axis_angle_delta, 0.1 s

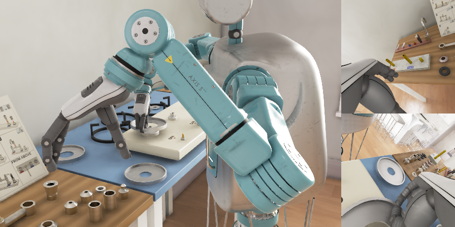R 360 -273 82, 0 -3 -100, 20 98 -3, 0, tips 18 37 106, 19 52 108, 7 45 63. L 389 488 341, 0 0 -100, -97 -25 0, 96, tips 15 12 123, 21 -106 124, 4 -106 125. Base. Camera 250 1107 628, 1 -95 -33, -100 0 -2

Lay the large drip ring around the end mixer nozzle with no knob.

right position: -1.1 -0.7 -0.9; rotation: -0.02 0.16 0.99 3.7; thumb: 0.2 1.1 -0.6; index: 0.3 -1.1 -0.7; middle: 0.0 0.0 0.1
left position: 0.0 0.0 0.0
base: 0.0 0.0 0.0
